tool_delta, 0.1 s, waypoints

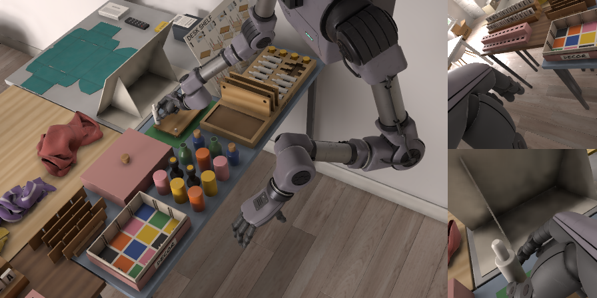R -380 1301 1355, -74 61 -27, -27 10 96, 9, tips 16 29 124, 22 63 125, 5 45 63, -12 43 56, -28 40 51. L -7 1055 671, 8 100 -5, 97 -7 23, 96, tips 15 12 123, 26 -105 124, 5 -106 125, -16 -106 122, -40 -102 103. Base. Camera 1377, -7 75 66, 100 9 0

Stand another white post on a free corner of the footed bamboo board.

R497501502500499500491t502509497i499491497m500500500r500500500l500499501 L500500500501500499500t500500500 B500500500
